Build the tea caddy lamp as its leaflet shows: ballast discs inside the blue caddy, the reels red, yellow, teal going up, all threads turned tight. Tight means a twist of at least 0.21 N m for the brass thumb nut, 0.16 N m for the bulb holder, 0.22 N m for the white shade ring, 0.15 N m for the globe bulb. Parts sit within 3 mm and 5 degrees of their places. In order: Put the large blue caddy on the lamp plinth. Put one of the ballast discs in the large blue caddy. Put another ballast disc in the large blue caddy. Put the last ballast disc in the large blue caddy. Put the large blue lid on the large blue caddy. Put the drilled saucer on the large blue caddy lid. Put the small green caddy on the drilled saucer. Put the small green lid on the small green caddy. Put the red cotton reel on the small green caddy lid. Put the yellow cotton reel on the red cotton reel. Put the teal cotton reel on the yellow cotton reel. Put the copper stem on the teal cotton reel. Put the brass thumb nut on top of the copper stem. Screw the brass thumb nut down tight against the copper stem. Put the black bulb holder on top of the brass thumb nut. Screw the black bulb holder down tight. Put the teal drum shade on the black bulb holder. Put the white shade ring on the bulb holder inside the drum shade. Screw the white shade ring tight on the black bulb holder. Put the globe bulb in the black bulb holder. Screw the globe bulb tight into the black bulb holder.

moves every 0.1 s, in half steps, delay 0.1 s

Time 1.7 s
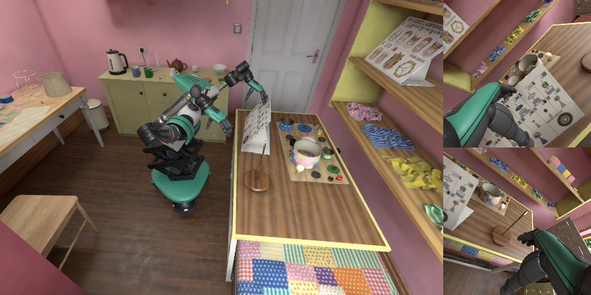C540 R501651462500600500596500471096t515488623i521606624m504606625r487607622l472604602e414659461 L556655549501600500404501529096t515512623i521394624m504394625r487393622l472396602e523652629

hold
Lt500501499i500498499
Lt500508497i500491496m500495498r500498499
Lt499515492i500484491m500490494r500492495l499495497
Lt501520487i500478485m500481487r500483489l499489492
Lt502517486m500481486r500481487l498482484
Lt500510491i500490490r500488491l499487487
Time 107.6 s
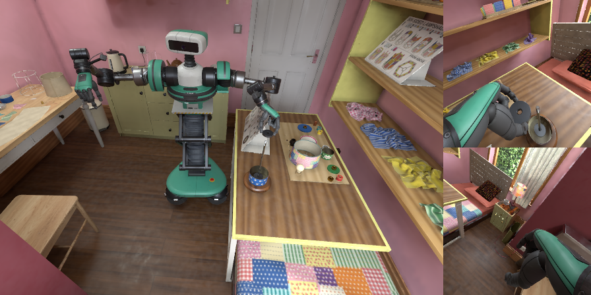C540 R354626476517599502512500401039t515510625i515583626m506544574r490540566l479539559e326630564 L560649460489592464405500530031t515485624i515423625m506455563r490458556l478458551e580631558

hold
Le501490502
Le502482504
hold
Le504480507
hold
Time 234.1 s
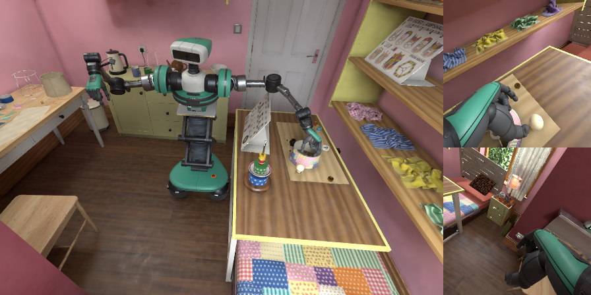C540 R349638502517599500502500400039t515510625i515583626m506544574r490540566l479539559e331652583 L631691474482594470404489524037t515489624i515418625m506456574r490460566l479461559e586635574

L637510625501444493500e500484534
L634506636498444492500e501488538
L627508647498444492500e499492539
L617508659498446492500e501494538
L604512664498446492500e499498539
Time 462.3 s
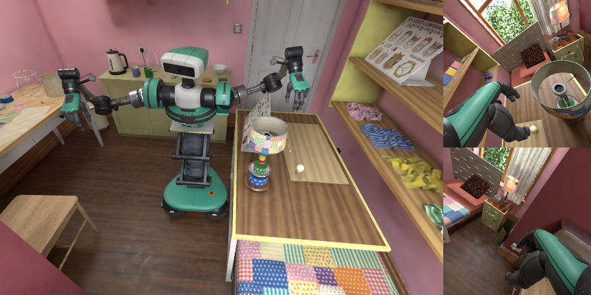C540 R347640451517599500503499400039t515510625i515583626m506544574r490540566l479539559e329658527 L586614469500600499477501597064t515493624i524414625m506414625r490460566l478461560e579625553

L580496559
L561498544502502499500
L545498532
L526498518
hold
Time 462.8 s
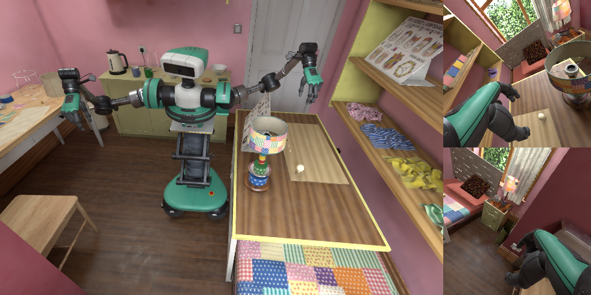C540 R347640451517599500503499400039t515510625i515583626m506544574r490540566l479539559e329658527 L604613483500600499478501598064t515493624i524414625m506414625r490460566l478461560e578627558

hold
hold
L501500497
L505508488500498500500e497498504
L511526471500494500500e497496504
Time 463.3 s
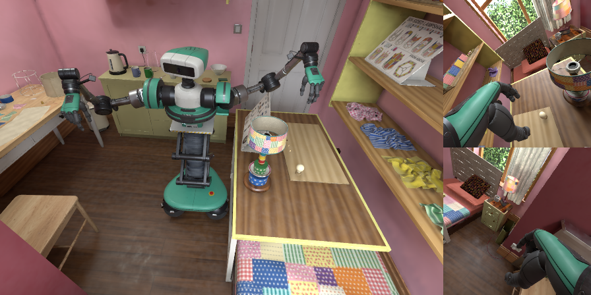C540 R347640451517599500503499400039t515510625i515583626m506544574r490540566l479539559e329658527 L605613484500600500478500598064t515493624i524414625m506414625r490460566l478461560e577627558

L522550449501488497500e498494501
L532576430503482496500e499494498
L539604417503480496500e499492498
L543630417501478497500e496490502
L545654428500480496500e496490502
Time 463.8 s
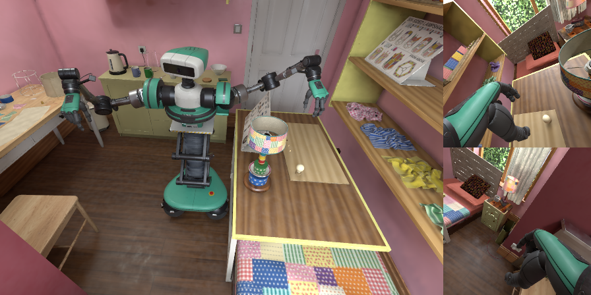C540 R347640451517599500503499400039t515510625i515583626m506544574r490540566l479539559e329658527 L611628470502600502468499595064t515493624i524414625m506414625r490460566l478461560e577625558

L541672446498480496500e496492505
L534680466498482496500e496490505
L525680488497484499500e494490506
L516668509496488502500e494490506
L509648525495490503500e495490507
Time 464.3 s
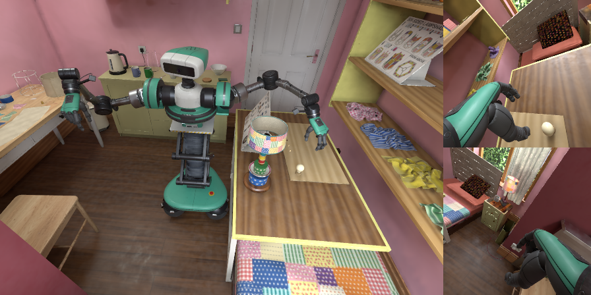C540 R347640451517599500503499400039t515510625i515583626m506544574r490540566l479539559e329658527 L620669458503600503453499588064t515493624i524414625m506414625r490460566l478461560e576623557

L501620531495492503500e495490507
L497588531496492502500e496492505
L496556523e496496502
L499524510498498501500e498498501
L499508503
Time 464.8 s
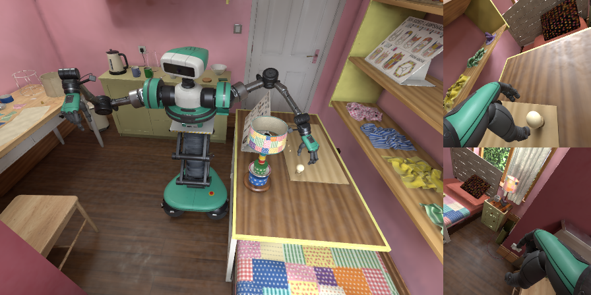C540 R347640451517599500503499400039t515510625i515583626m506544574r490540566l479539559e329658527 L621697464501600500447500585064t515493624i524414625m506414625r490460566l478461560e575621559

hold
hold
L499514503t500499500i500501500m500501500
L498534505503500501500t500497500i500502500
L498564505t500492500i500504500m500504500r500500498l501500498
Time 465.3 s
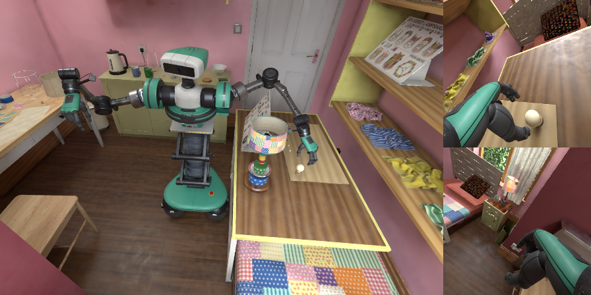C540 R347640451517599500503499400039t515510625i515583626m506544574r490540566l479539559e329658527 L621699465500600499447501585064t515493624i524414625m506414625r490460566l478461560e575621559

L501582506t500498500i500501500m500501500r500500501l501500500
L500574504r500500501
L499548503l500500501
L498520501
hold
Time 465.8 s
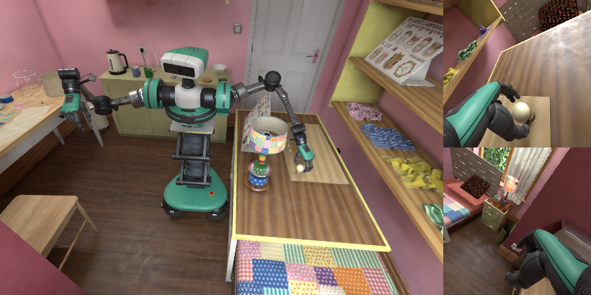C540 R347640451517599500503499400039t515510625i515583626m506544574r490540566l479539559e329658527 L620715466500600501447499585059t515490624i524416625m506416625r490460566l479461560e578624554

hold
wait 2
Lt500494500i500506500m500506500
Lt500489500i500511500m500511500
Lt500488500i500512500m501512500
Lt500489500i500511500m501511500
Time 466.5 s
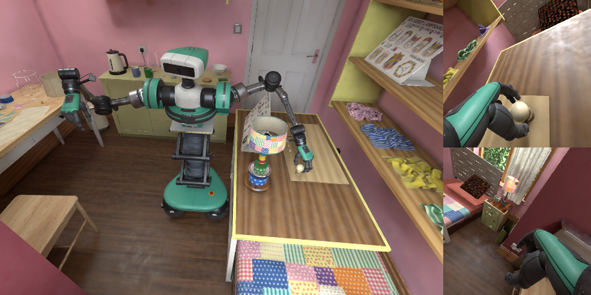C540 R347640451517599500503499400039t515510625i515583626m506544574r490540566l479539559e329658527 L620715466500600501447499585049t515485625i524421625m506421625r490460566l479461560e578624553

Lt500498500i500501500m500501500r500500499
Lt500494498i499501499m500502498r500500497l500500498
Lt501489498i499503499m499503498
Lr500500497l501500497
L500486500t500490498i500506499m500506499r500500497
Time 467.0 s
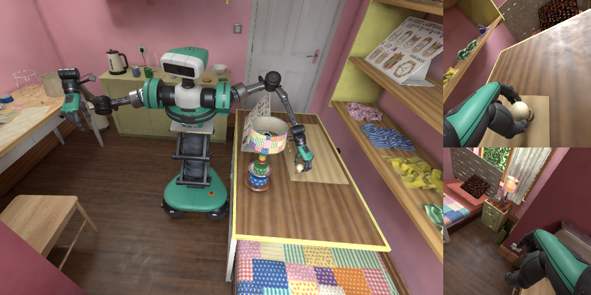C540 R347640451517599500503499400039t515510625i515583626m506544574r490540566l479539559e329658527 L620715466500600501447499585038t516479624i523427625m506426625r490460564l479461558e578624553

L500462500t500490498i500507499m500507499l501499497
L499432498500502500500r500500497
L494408497l500500498
L488390495500504500500t500489498r500499497l500500498
L482380496500504500500
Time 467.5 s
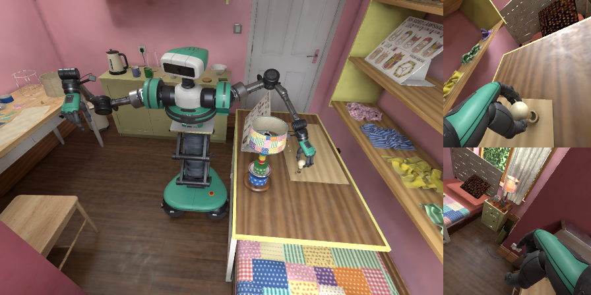C540 R347640451517599500503499400039t515510625i515583626m506544574r490540566l479539559e329658527 L620704466500600501448499585036t516479624i524428625m506427625r490460560l479460555e576621557

L477374495500506500500r500499497l500499498
L475372496500506500500
L474372494501508502500
L476372493501508502500i499505499r499499499l500499499
L475372491501508502500
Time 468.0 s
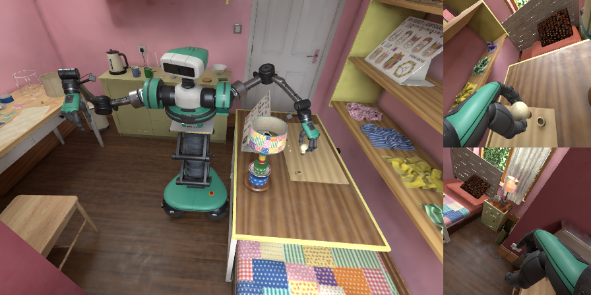C540 R347640451517599500503499400039t515510625i515583626m506544574r490540566l479539559e329658527 L615673465501600501452500588036t515479624i524428625m506427625r490459557l479459552e571616564

L473374492500510500500
L470374491500512500500
L472374490500512500500
L470374487501516502500
L466376484501522502500
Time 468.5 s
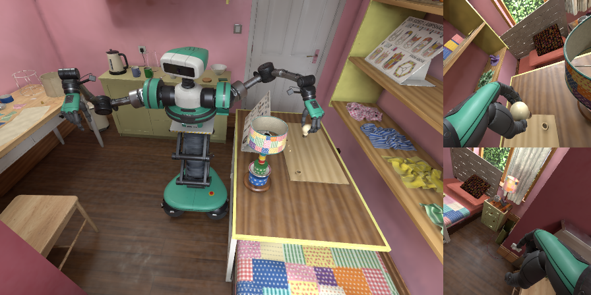C540 R347640451517599500503499400039t515510625i515583626m506544574r490540566l479539559e329658527 L608641463501600501460500592036t515479624i524428625m506427625r490458556l478458551e571613562

L452388479499528503500
L429408471498532501500
L406434467500526500500e495472466
L389456468500516500500e484466484
L377478472500504500500e478464498
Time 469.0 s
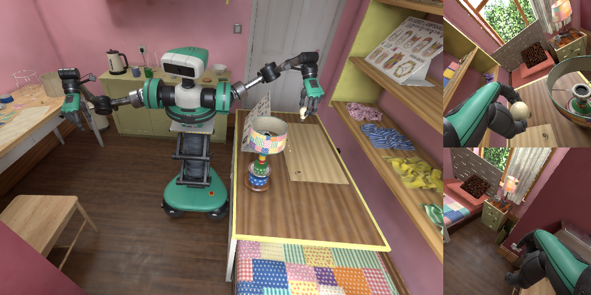C540 R347640451517599500503499400039t515510625i515583626m506544574r490540566l479539559e329658527 L594616457500600500481500598036t515479624i524428625m506427625r490458556l478458551e572609551

L372494475498496501500e477466504
L385516479498492501500
L412538485498492501500
L442552491499494503500
L472552495499496503500
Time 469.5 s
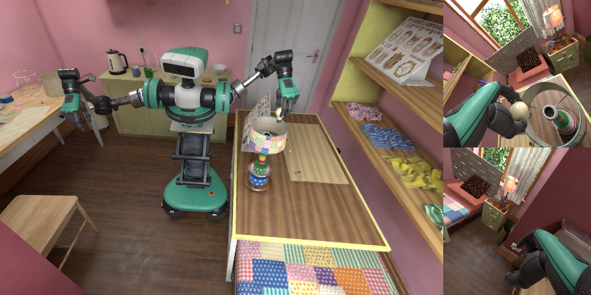C540 R347640451517599500503499400039t515510625i515583626m506544574r490540566l479539559e329658527 L566616451501600500480500598036t515479624i524428625m506427625r490458556l478458551e567601552

L490538499
L497518499
hold
hold
hold
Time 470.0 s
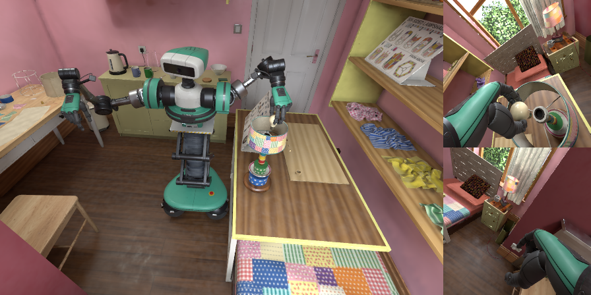C540 R347640451517599500503499400039t515510625i515583626m506544574r490540566l479539559e329658527 L562624450500600500478500598036t515479624i524428625m506427625r490458556l478458551e568603553

L487512498502500499500
L477524495
L473532492504500498500e493488495
L478528494504500498500
L487520498
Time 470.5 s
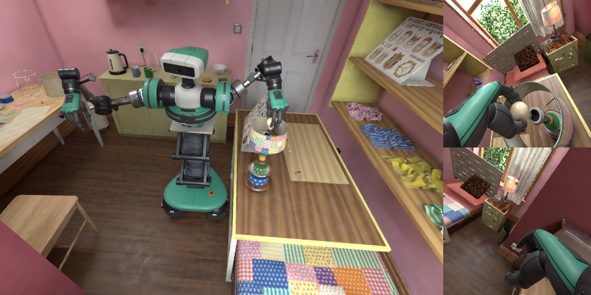C540 R347640451517599500503499400039t515510625i515583626m506544574r490540566l479539559e329658527 L558628449501600501478499598036t515479624i524428625m506427625r490458556l478458551e567602552

hold
hold
hold
hold
L500500500
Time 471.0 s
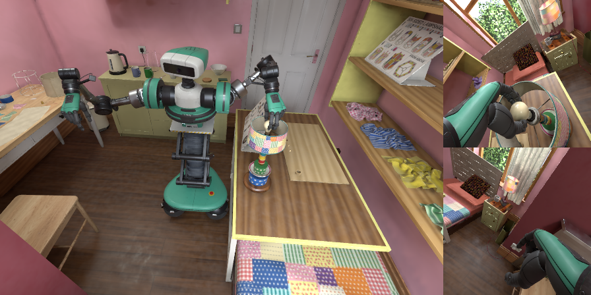C540 R347640451517599500503499400039t515510625i515583626m506544574r490540566l479539559e329658527 L556630449501600503478498597036t515479624i524428625m506427625r490458556l478458551e567601552

L500504500
L500508500
L501510502
L501510502
L500510500
L500508500
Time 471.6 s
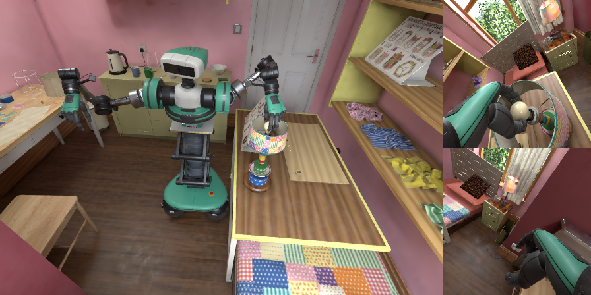C540 R347640451517599500503499400039t515510625i515583626m506544574r490540566l479539559e329658527 L557632449501600503478498597036t515479624i524428625m506427625r490458556l478458551e567602553

L500508500
L500506500
L500504500
hold
hold
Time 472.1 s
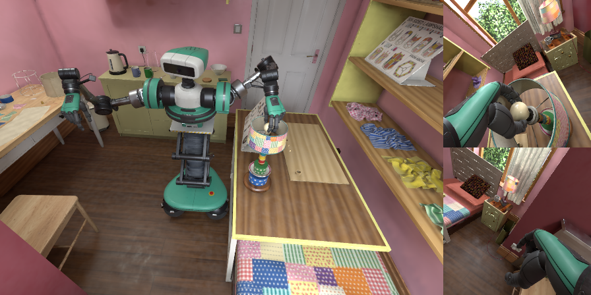C540 R347640451517599500503499400039t515510625i515583626m506544574r490540566l479539559e329658527 L557634449501600502478498598036t515479624i524429625m506427625r490458556l478458551e568602553

L500502500501538502500t501486497i499506499m500507498r500499499
L499500503501578502500
L501500502501600502500e559588458
L503500501501602502500m500508498
L500500500501602502500
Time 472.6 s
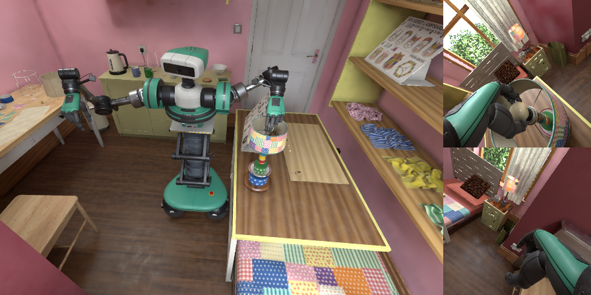C540 R347640451517599500503499400039t515510625i515583626m506544574r490540566l479539559e329658527 L556634449502600502528498596035t516479624i524429625m506427625r490457556l478458551e576614549

L500500500500602500500e528564414
L500500500500594500500
L500500500503584501500e502508433
L500500500503580501500t498486497m501506498
L497498499502588499500
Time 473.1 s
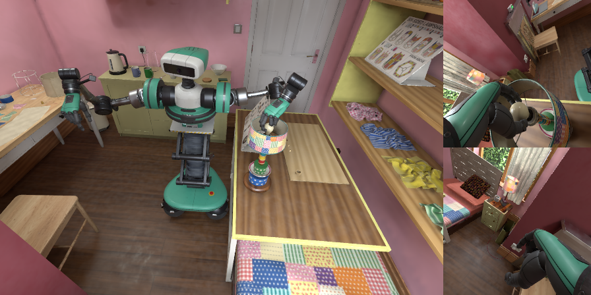C540 R347640451517599500503499400039t515510625i515583626m506544574r490540566l479539559e329658527 L557634449502600500588498547035t517479624i524430625m506428625r490457556l478458551e582627531

L497498499500584500500
L496498497501554502500
hold
hold
L500498496503496501500t498487497
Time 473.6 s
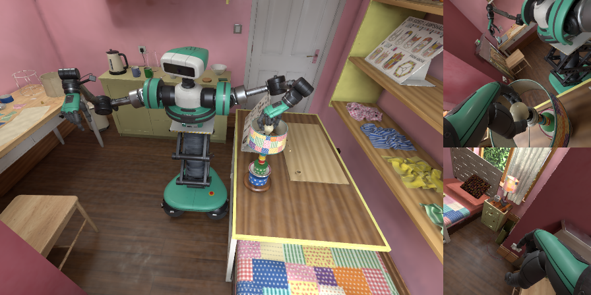C540 R347640451517599500503499400039t515510625i515583626m506544574r490540566l479539559e329658527 L557634450501600499600499503035t516479624i524430625m506428625r490457556l478458551e578616523

L502498495504494503500t499494499i500502499m500503499
L502498495504492503500t500501500i500499500m500499500
L500498496501490502500
L501498497500490500500t500502500i500499500m500499500
L500500500499486498500t500502500i500498500m500498500
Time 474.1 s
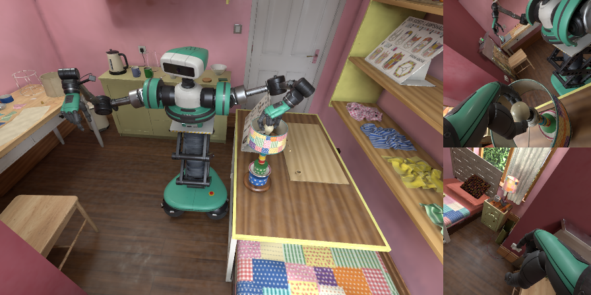C540 R347640451517599500503499400039t515510625i515583626m506544574r490540566l479539559e329658527 L557634449499600500600501508039t517481624i524427625m507427625r490457556l478458551e578616523

L501500502501458497500t500503500i499497500m500496500e513524527
L504500503501430497500i499497500
L502498504500426500500e525578525
L501498502498440501500t499500500i500498500r500502504l501502502
L499500498497452499500t499500500r500501503l500501503e510540518
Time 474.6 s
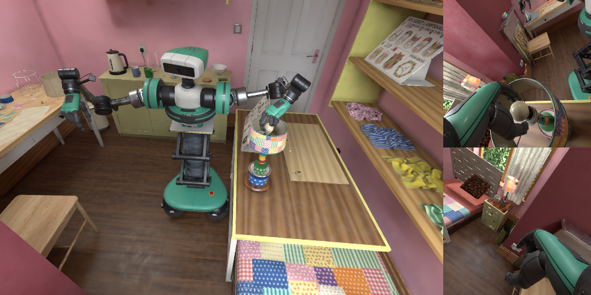C540 R347640451517599500503499400039t515510625i515583626m506544574r490540566l479539559e329658527 L558634449500600501587500549046t516484624i523424625m507423625r490457556l478458551e582626528

L497500499499454498500r500502507l501502506
L499498503500452500500r500501504e493460558
L499498503500434500500l500500503
L499498503499406498500r500500502l500500502
L499500503499388498500r500500502l500500502
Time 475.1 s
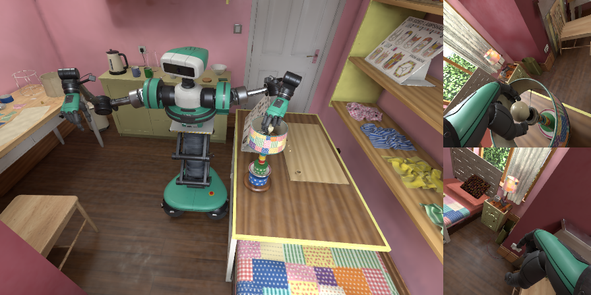C540 R347640451517599500503499400039t515510625i515583626m506544574r490540566l479539559e329658527 L557634449500600501554499584046t516484624i524423625m507422625r490460562l478460557e581626538

L496498502496380497500r500500502e446406576
L496498500498380496500r500500502
L495498498498380496500r500500502e441404512
L495500496499382498500e457426471
L497500495497380499500e479450436
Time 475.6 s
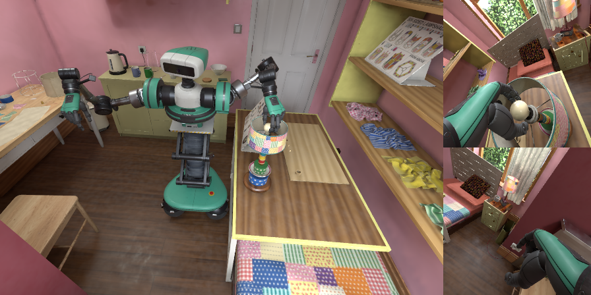C540 R347640451517599500503499400039t515510625i515583626m506544574r490540566l479539559e329658527 L557634449500600501456499590046t516484624i524423625m507422625r490460566l478461559e569603553

L500500496497380499500e477452417
L500498496496380497500e468452405
L498498496499380498500e451446403
L496500497499380498500e450458402
L497500499500412500500
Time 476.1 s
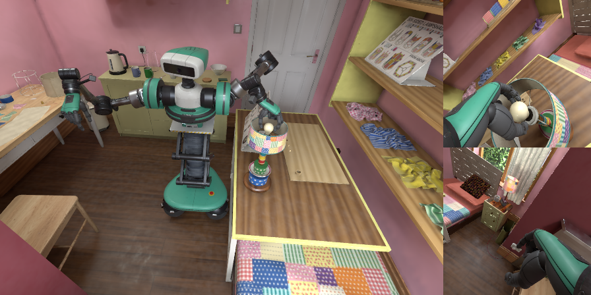C540 R347640451517599500503499400039t515510625i515583626m506544574r490540566l479539559e329658527 L557634449500600500400500509046t516484624i524423625m507422625r490460566l478461559e561591534

L500500500500458500500
L501498502501490502500
hold
hold
hold
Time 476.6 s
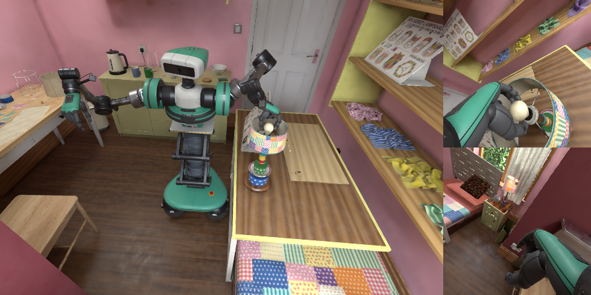C540 R347640451517599500503499400039t515510625i515583626m506544574r490540566l479539559e329658527 L557634449500600500402500480047t516484624i524423625m507422626r490460566l478461559e556587524

L500500500500502500500t499499500i500501500m500502500
L503498501500506500500t499495500i500505500m500501500
L504498503500508500500
L501500502500514500500t500495500i500501500
L499500503500544500500t500496500i500498500
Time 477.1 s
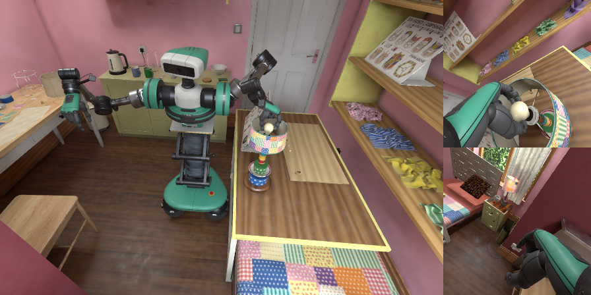C540 R347640451517599500503499400039t515510625i515583626m506544574r490540566l479539559e329658527 L557634449500600500401500483041t515480624i524425625m507423626r490460566l478461559e557587525

L499500503501580502500t500496500
L502500504501608502500
L504500503501616502500i500502500m500502500
L504500503499620503500t500492499i500505500m500505499r500500498l501500499
L504502503501620502500t501487497i499508499m500507498r500500497l501500497e567634531
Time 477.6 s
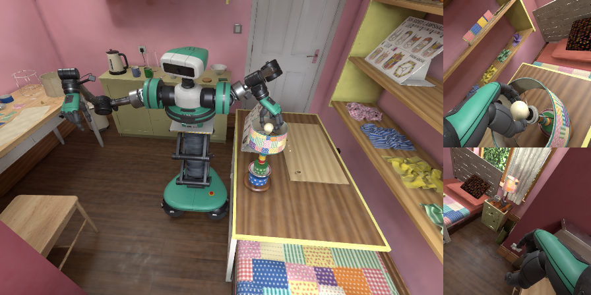C540 R347640451517599500503499400039t515510625i515583626m506544574r490540566l479539559e329658527 L557634449500600500418499557039t515478625i524424625m507424626r490460566l478461559e571602537

L503502501500622500500t500486497e545614523
L502502499500622500500t500485497i499508499m499507499r500500497
L504500498501622502500r500500497l500500498
L504500500501620502500m500506499l500500498
L504502498501620502500r500500497l500499498
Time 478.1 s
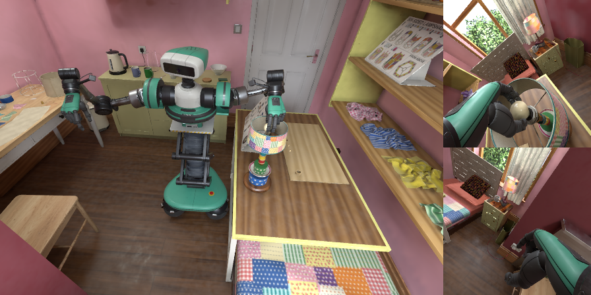C540 R347640451517599500503499400039t515510625i515583626m506544574r490540566l479539559e329658527 L557634449500600501509500600036t516478625i523427626m506426625r490460561l479460555e582628542

L504502498500614500500l501499498
L504502498501576502500t499485496r500499497l500499498
L504500498501532502500
Li499506499r500499498l500499498
hold
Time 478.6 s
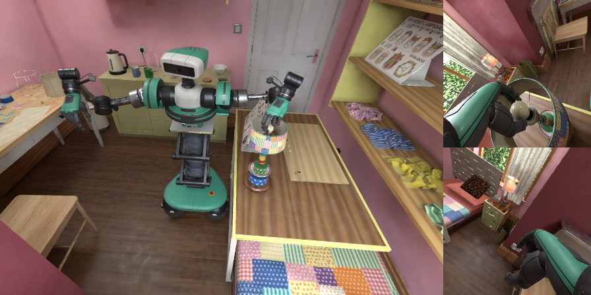C540 R347640451517599500503499400039t515510625i515583626m506544574r490540566l479539559e329658527 L557634449500600500567500574036t516478624i524427626m506426625r490459558l478459553e583636531

hold
L502500499502496499500t499492498i500503499m500503499
L502500499502488499500t500501500i501500500m500501500l500501501
L500500500502456499500i500499500m500499500r500500501
L500500500500424500500t500501500i500498500m500498500l500500501
L499500503499402498500t500501500i499497500m500497500
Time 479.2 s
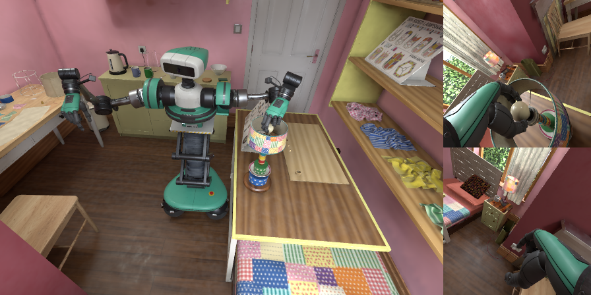C540 R347640451517599500503499400039t515510625i515583626m506544574r490540566l479539559e329658527 L557634449500600500559500581039t516480624i524426626m506426625r490459557l478459552e583634533

L499500503499396498500t501501500i500497500m500496500
L498498501499394498500t501503500i500497500
L497498499499394498500t500503500m500499500r500500501l500501501
L497498499499394498500r500501504l501502503
L499500498499394498500t499501500l500501502e478426476
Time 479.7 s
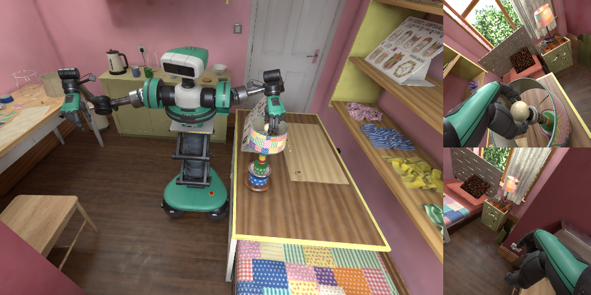C540 R347640451517599500503499400039t515510625i515583626m506544574r490540566l479539559e329658527 L557634449500600501476499597046t516483624i524422625m506422625r490459558l478459553e581625542

L499500498497394499500r500501503l500500502
L497498499499396498500r500500502l500500502
L497498499499396498500r500500502
L497500499500396500500r500500502l500500502
L499502498497394499500r500500502l500500502
